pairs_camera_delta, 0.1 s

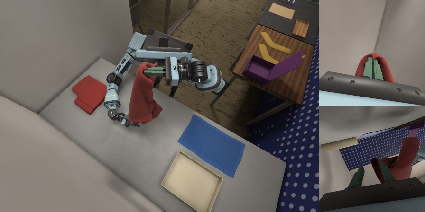R -144 120 1056, 96 26 -9, 27 -87 41, 46. L -49 -138 575, -100 1 -5, -3 -90 43, 3. Base. Camera 1907, 4 -43 -90

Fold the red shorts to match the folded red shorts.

R: position x=-1 y=+1 z=+6 rotation rx=+0.3 ry=+0.1 rz=+0.2 | L: position x=+0 y=-1 z=+0 rotation rx=+0.0 ry=-0.2 rz=+0.2 grip=-3 | base forward=+0 left=+0 turn_left=+0.0
